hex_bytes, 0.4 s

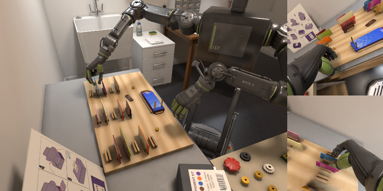R -248 530 846, 8 95 -31, -94 -3 -35, 13, tips 15 32 124, 24 60 126, 6 61 125, -10 40 66, -21 39 59. L 162 529 615, -6 99 13, 91 0 41, 35, tips 15 -22 125, 21 -71 125, 4 -72 126, -12 -73 122, -27 -75 109. Base. Camera 618, 0 59 81, 100 0 0

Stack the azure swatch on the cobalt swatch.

7DF7FE884800800800DC1800800800800800800800800800800800800800800800800800800800800800A24800800800800800800800800800800800800800800800800800800
